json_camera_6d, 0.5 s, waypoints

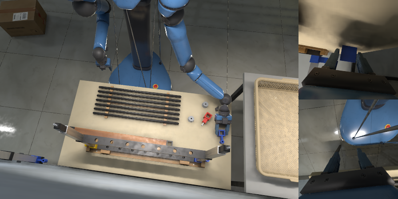R -310 -225 1548, 2 27 96, 100 4 -4, 54. L 469 215 1384, -1 96 26, 100 2 -3, 55. Base. Camera 2010, -2 -33 -94
{"right": {"position": [-0.310, -0.225, 1.548], "rotation": [0.052, -0.962, 0.270, 0.998, 0.043, -0.038], "gripper": 0.054}, "left": {"position": [0.469, 0.215, 1.384], "rotation": [0.031, -0.262, 0.965, 0.999, 0.020, -0.027], "gripper": 0.055}, "base": [0.000, 0.000, 0.000]}

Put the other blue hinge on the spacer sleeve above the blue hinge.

{"right": {"position": [-0.309, -0.225, 1.548], "rotation": [0.052, -0.962, 0.270, 0.998, 0.043, -0.038], "gripper": 0.054}, "left": {"position": [0.469, 0.215, 1.384], "rotation": [0.037, -0.266, 0.963, 0.999, 0.018, -0.033], "gripper": 0.030}, "base": [0.000, 0.000, 0.000]}
